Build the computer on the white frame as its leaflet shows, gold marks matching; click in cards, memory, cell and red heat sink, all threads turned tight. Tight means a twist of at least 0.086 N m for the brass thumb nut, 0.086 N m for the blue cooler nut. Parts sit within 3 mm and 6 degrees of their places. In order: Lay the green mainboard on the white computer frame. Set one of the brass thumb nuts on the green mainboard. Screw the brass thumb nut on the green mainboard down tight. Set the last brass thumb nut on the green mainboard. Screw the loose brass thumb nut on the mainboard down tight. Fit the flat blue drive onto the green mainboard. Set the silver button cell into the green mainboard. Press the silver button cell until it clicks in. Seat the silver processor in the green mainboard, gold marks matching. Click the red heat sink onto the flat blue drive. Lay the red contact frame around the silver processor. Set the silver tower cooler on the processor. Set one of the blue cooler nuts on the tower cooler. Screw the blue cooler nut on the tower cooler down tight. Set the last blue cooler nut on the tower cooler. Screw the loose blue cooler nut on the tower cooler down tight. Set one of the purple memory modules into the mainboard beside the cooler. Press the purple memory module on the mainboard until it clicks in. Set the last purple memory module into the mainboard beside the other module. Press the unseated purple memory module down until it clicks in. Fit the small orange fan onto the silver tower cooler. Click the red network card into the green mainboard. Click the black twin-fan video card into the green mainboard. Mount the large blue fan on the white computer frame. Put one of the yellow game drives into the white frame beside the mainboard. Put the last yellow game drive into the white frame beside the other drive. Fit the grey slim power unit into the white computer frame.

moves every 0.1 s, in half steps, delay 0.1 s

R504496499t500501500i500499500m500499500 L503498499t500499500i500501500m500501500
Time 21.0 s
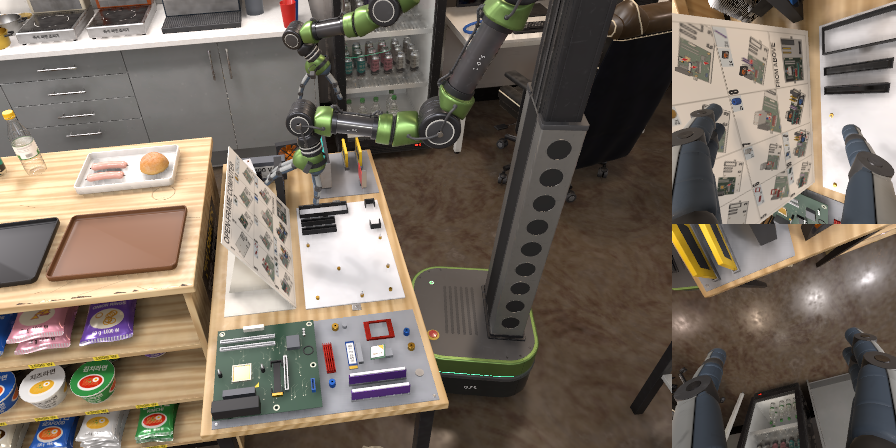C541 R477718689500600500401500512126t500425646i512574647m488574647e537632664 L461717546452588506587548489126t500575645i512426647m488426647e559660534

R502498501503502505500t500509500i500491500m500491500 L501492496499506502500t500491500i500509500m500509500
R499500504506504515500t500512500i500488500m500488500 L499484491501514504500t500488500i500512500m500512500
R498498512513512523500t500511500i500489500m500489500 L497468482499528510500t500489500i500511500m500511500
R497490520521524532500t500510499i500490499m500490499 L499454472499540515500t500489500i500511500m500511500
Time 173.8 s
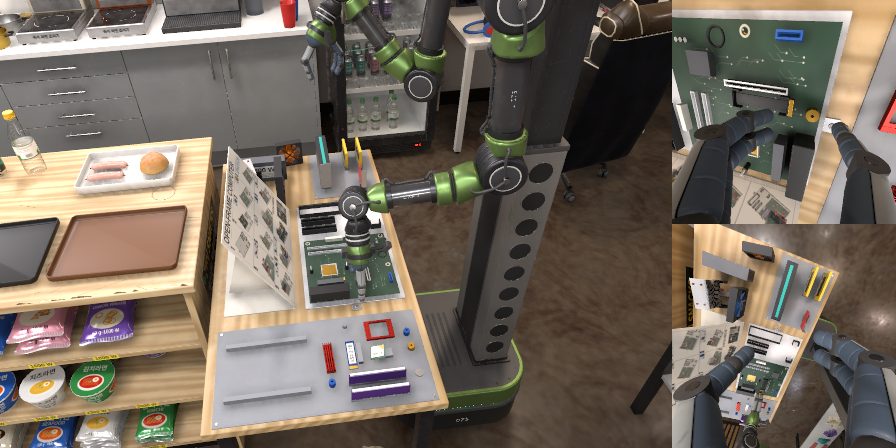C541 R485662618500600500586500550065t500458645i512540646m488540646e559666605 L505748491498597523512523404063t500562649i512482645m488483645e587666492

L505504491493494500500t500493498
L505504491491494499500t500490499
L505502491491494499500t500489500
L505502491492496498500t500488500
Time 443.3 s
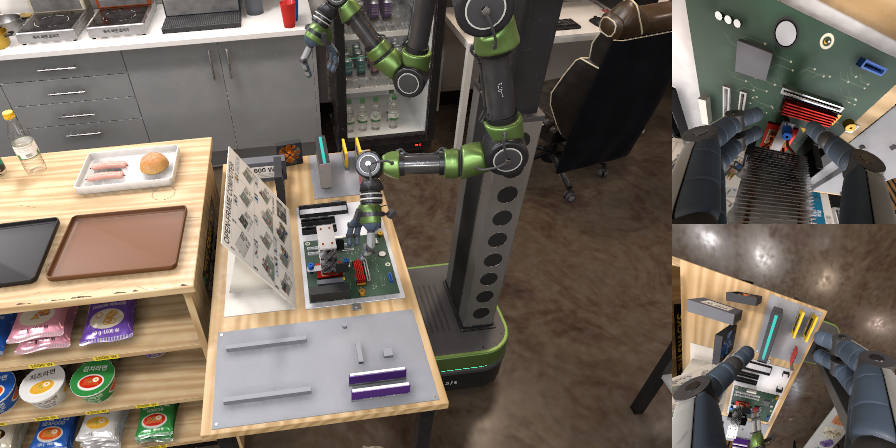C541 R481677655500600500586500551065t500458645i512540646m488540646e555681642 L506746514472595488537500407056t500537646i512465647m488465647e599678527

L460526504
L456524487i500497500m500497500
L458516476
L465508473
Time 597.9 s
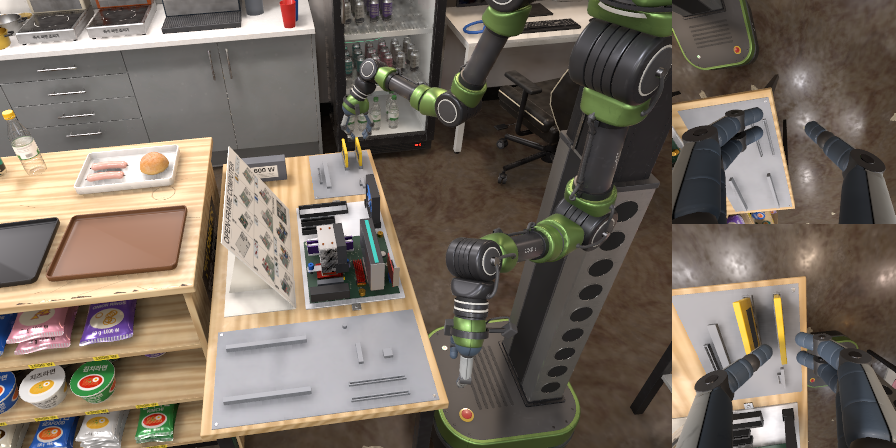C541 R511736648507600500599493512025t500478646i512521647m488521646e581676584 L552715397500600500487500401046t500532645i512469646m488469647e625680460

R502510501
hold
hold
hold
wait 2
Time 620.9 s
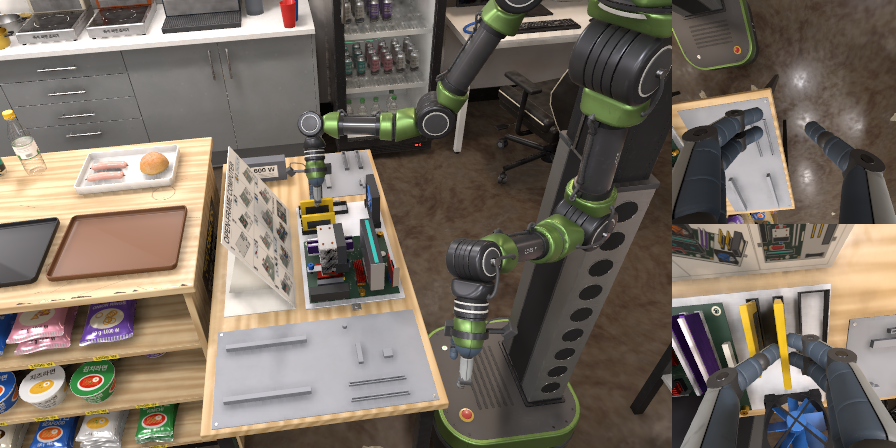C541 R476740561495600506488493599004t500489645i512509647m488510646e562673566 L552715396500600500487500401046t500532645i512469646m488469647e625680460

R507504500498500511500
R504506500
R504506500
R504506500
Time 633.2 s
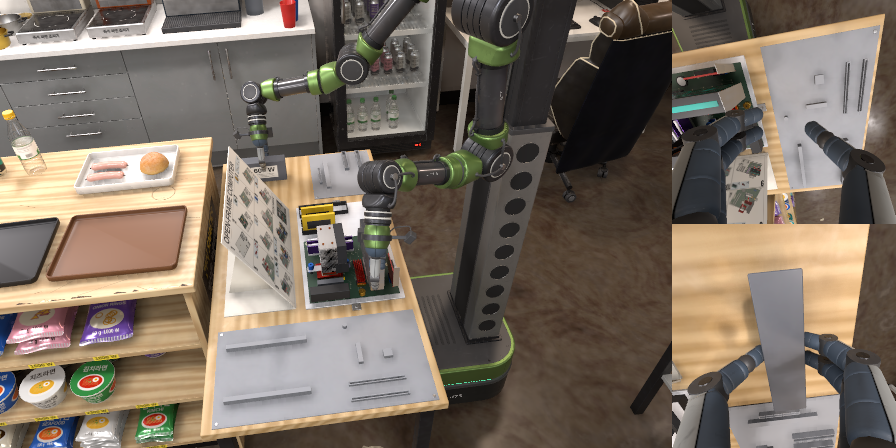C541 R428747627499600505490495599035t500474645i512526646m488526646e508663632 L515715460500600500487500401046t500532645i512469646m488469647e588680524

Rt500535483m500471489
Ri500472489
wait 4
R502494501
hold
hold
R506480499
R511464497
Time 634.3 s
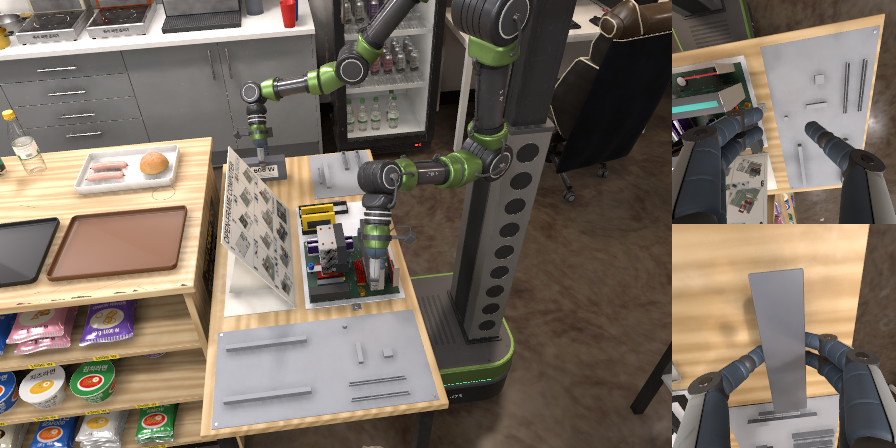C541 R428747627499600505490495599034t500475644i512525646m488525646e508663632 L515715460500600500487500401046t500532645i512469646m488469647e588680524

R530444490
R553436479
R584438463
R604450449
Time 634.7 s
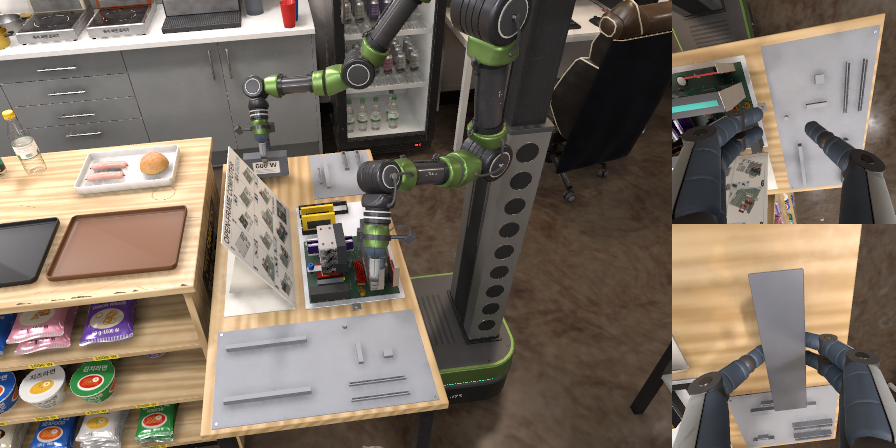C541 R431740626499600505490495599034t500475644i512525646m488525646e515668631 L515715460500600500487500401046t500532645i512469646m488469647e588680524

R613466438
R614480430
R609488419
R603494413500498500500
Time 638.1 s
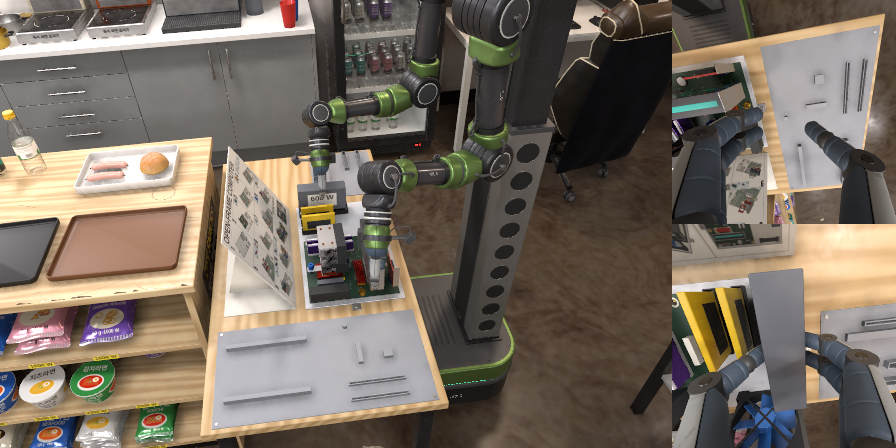C541 R480740576497600506489494599033t500475644i512525646m488525646e559681624 L515716460500600500487500401046t500532645i512469646m488469647e588680524

R504502500
R504502500
R504500500
R506498501
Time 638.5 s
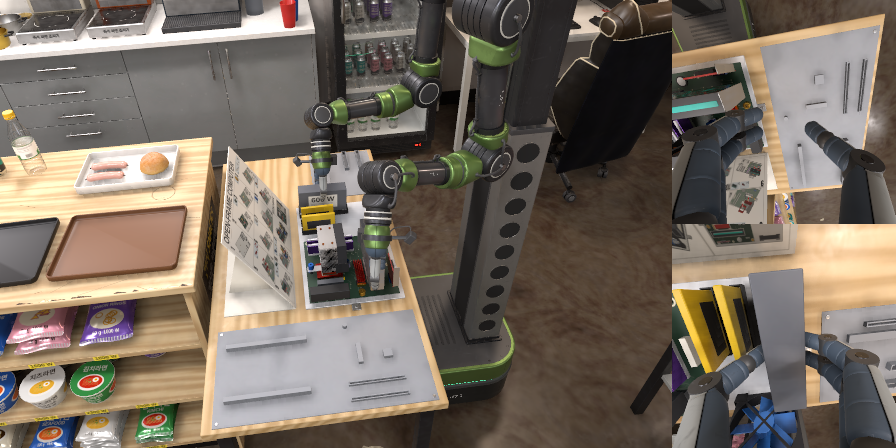C541 R480741576495600506488493599033t500475644i512525646m488525646e560681624 L515715460500600500487500401046t500532645i512469646m488469647e588680524

R506496501501500498500
R506498501
R502498501500500496500
R500500500500500496500
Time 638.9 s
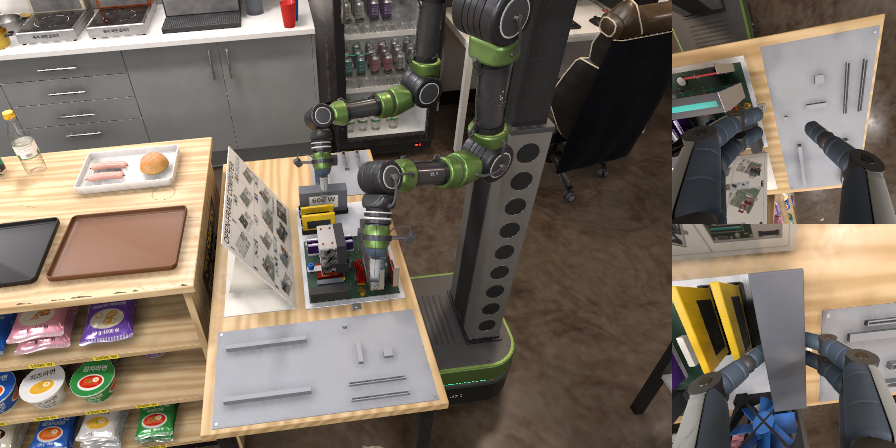C541 R481742576496600507488493599033t500475644i512525646m488525646e560681624 L515715460500600500487500401046t500532645i512469646m488469647e588680524

R497500501500500496500
R497502501500500496500
R497504501
R498504499
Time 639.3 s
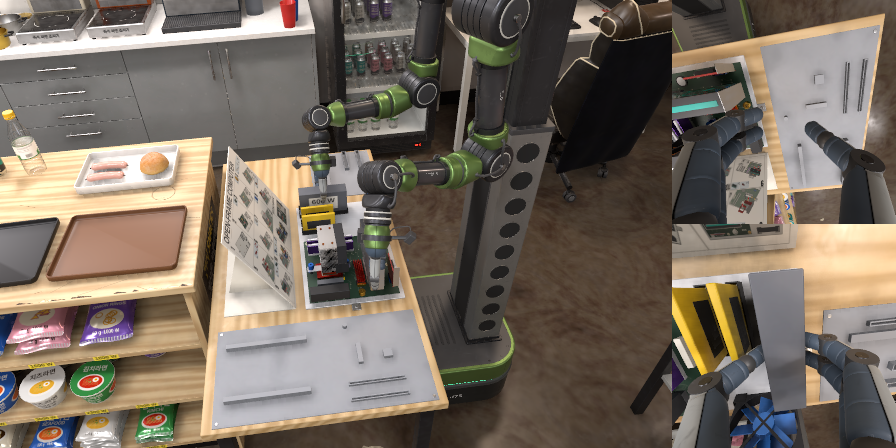C541 R480743576499600507488493599033t500475644i512525646m488525646e558681624 L515716460500600500487500401046t500532645i512469646m488469647e588680524

R500504500
R502502501
R502500501
R502500501
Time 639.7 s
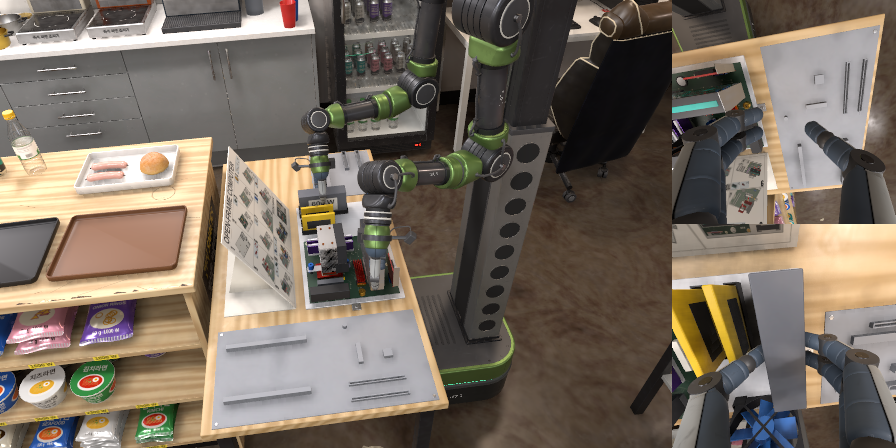C541 R480745576499600507488493599033t500475644i512525646m488525646e558681623 L515715460500600500487500401046t500532645i512469646m488469647e588680524

hold
R502498501
R502500501
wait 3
R502494501
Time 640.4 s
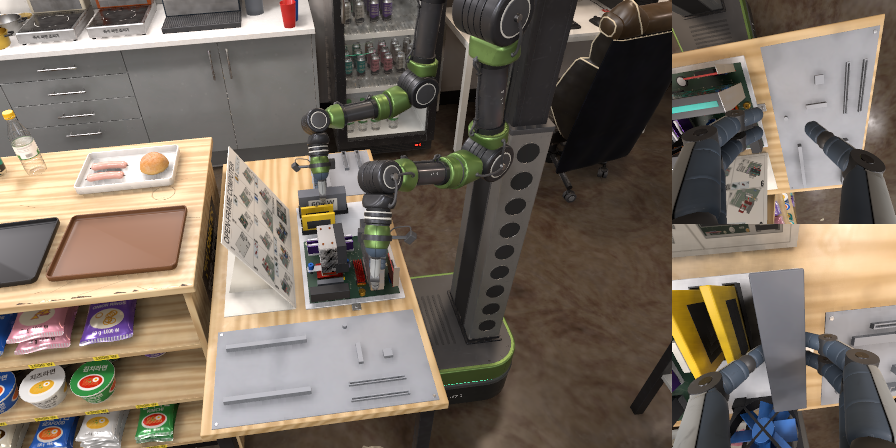C541 R480745576499600507488493599033t500475644i512525646m488525646e557681623 L515715460500600500487500401046t500532645i512469646m488469647e588680524

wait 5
Rt500533485i500471488
hold
R502498501t500524491i500479493m500478492
Rt500507498i500494498m500493498
Rt500499500i500501500m500501500
Rt500498500i500502500m500502500
Rt500497500i500503500m500503500
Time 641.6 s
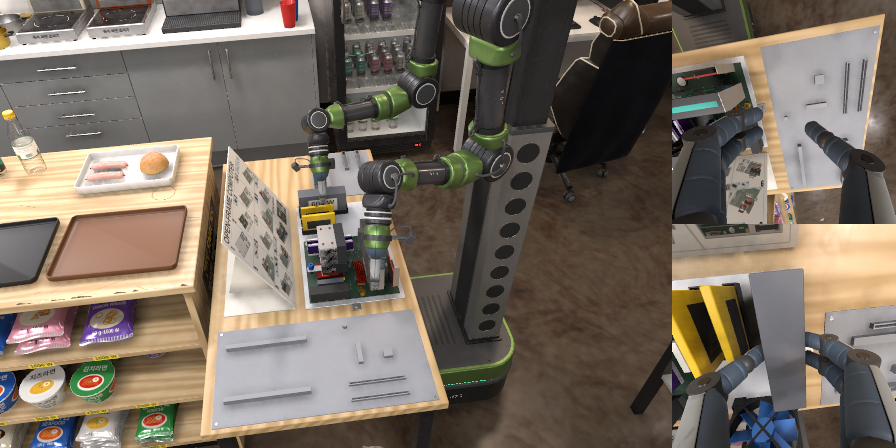C541 R480745576499600507488493599038t500472645i512527646m488527646e557681623 L515715460500600500487500401046t500532645i512469646m488469647e588680524

Rt500496500i500504500m500504500
Rt500495500i500504500m500504500
Rt500496501
Rm500502500
R503492499
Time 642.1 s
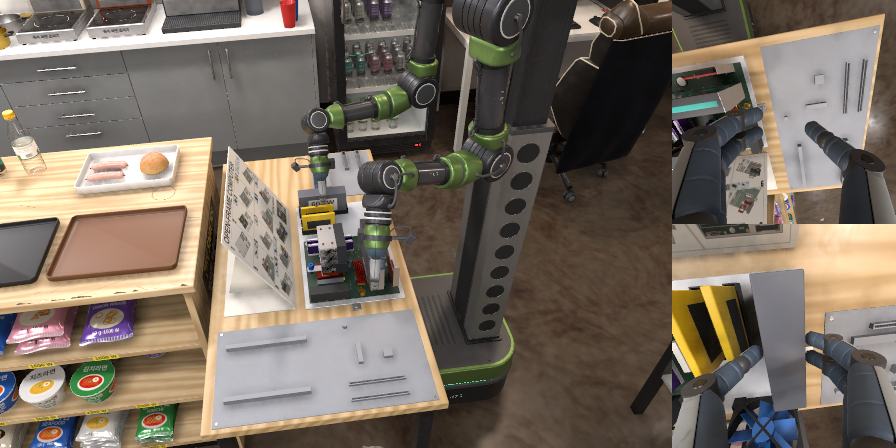C541 R480745576499600507488493599048t500467645i512532646m488531646e557681623 L515716460500600500487500401046t500532645i512469646m488469647e588680524

R503484499
R503474499
R502468501
R502470501
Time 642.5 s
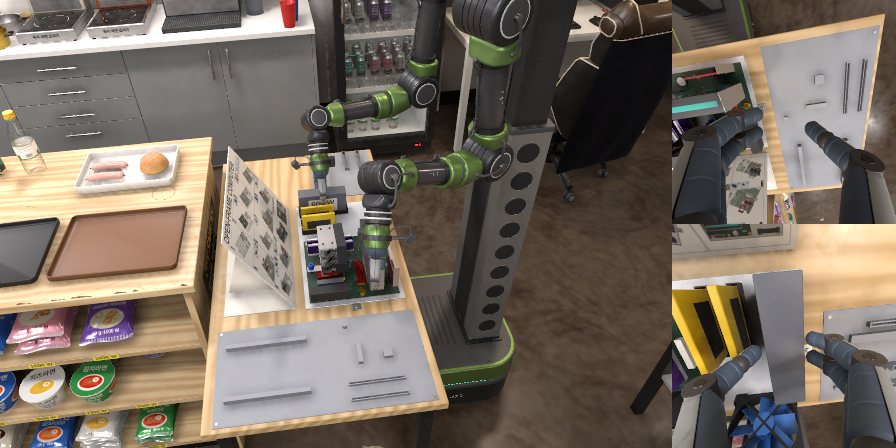C541 R480742576499600507488493599049t500466645i512532646m488532646e558681623 L515716460500600500487500401046t500532645i512469646m488469647e588680524

R502478501
R502488501
hold
hold
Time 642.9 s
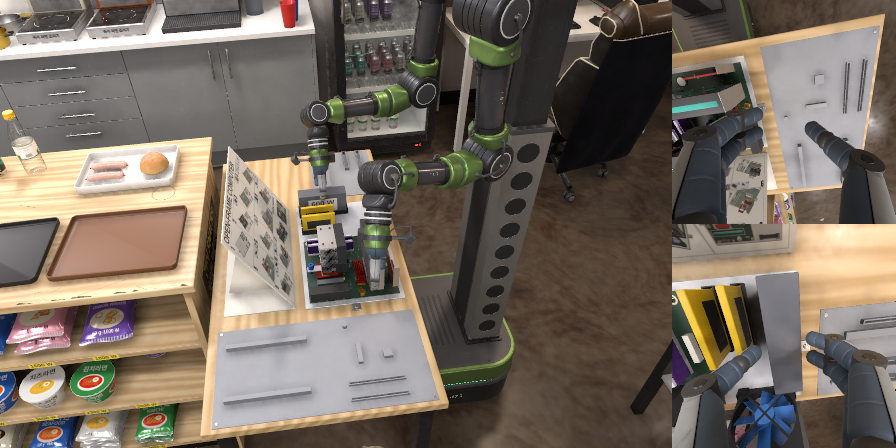C541 R480739576499600507488493599049t500466645i512532646m488532646e558681623 L515715460500600500487500401046t500532645i512469646m488469647e588680524

hold
R502486501t500495500i500506500m500505500
R502472501t500489500i500511500m500511500
R502450501t500490500
R502434504
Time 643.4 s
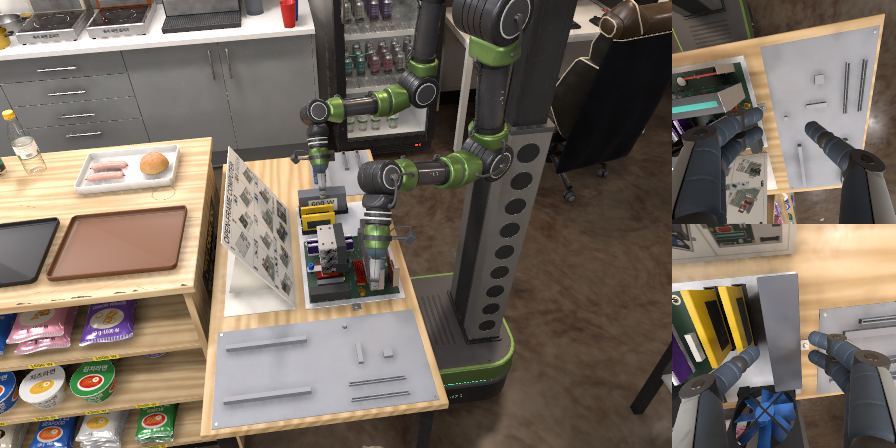C541 R480737576499600507488493599058t500462646i512537646m488536647e558681623 L515715460500600500487500401046t500532645i512469646m488469647e588680524

R509418512
R515414526
R521422539
R524438545
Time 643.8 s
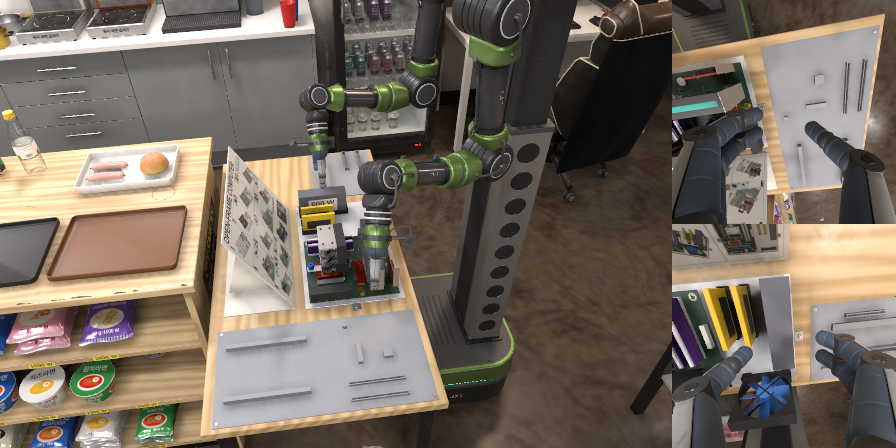C541 R481725577499600507488493599070t500456646i512542646m488543646e558681624 L515716460500600500487500401046t500532645i512469646m488469647e588680524

R522454544
R520468536
R515480526
R509488515
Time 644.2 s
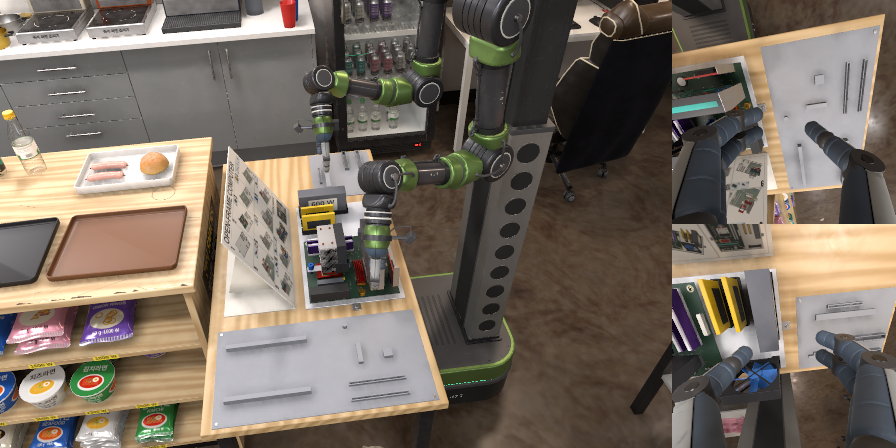C541 R484716584499600507488493599070t500456645i512542646m488543646e561681625 L515715460500600500487500401046t500532645i512469646m488469647e588680524

hold
hold
R503498502
hold
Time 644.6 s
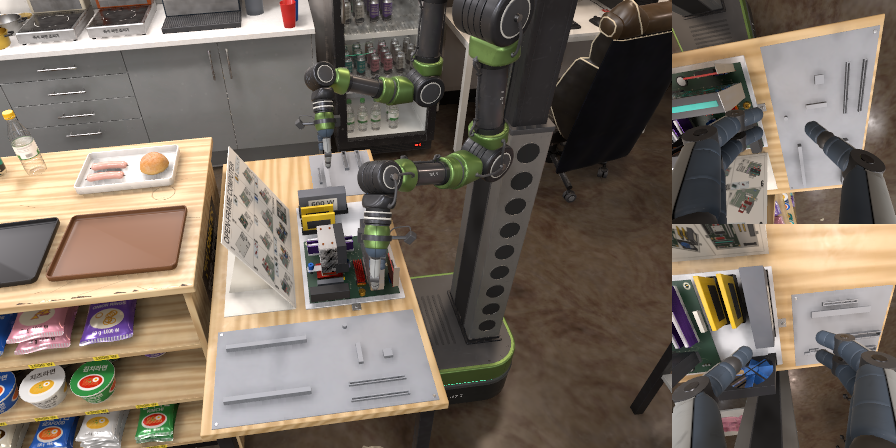C541 R485715586499600507488493599070t500456645i512542646m488543646e562681625 L515716460500600500487500401046t500532645i512469646m488469647e588680524

hold
hold
hold
hold
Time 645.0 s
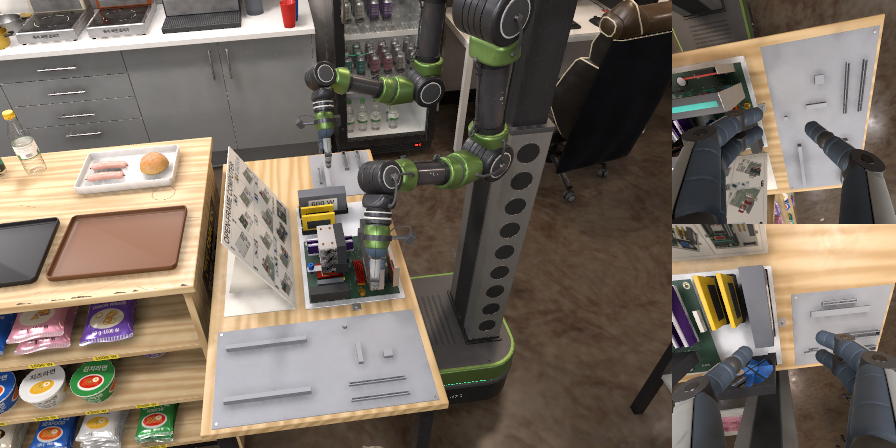C541 R485715586499600507488493599070t500456645i512542646m488543646e562681625 L515715460500600500487500401046t500532645i512469646m488469647e588680524

hold
hold
hold
hold
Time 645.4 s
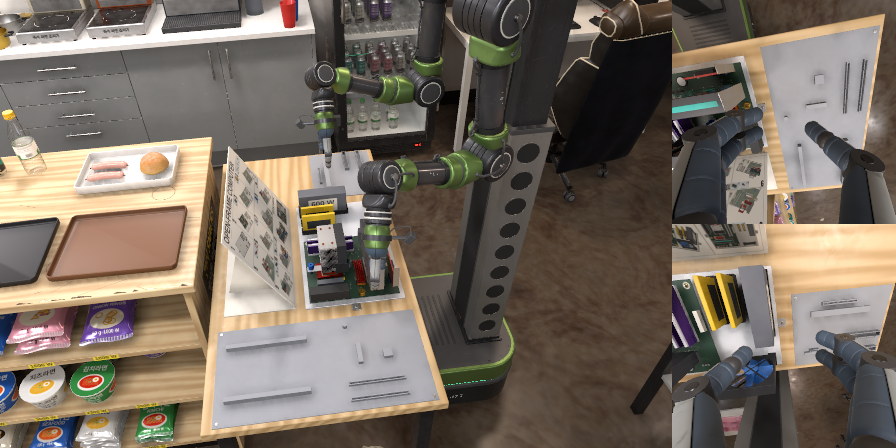C541 R485715586499600507488493599070t500456645i512542646m488543646e562681625 L515715460500600500487500401046t500532645i512469646m488469647e588680524

done
